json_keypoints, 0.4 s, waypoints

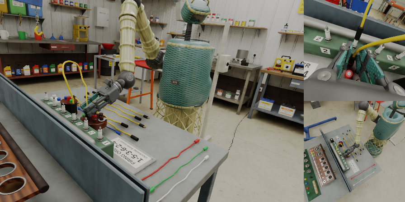R 890 -165 126, 85 -28 -45, -31 -95 0, 21. Base. Camera 1486 366 467, -87 -36 -34, -41 91 11
{"arm": {"points": [787.7, -131.6, 180.6, 895.8, -145.3, 126.4, 883.3, -184.0, 126.5]}, "base": [0.0, 0.0, 0.000]}

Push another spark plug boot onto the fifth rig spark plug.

{"arm": {"points": [781.9, -129.5, 184.3, 890.0, -143.6, 130.1, 877.3, -182.2, 130.1]}, "base": [0.1, 0.0, 0.000]}
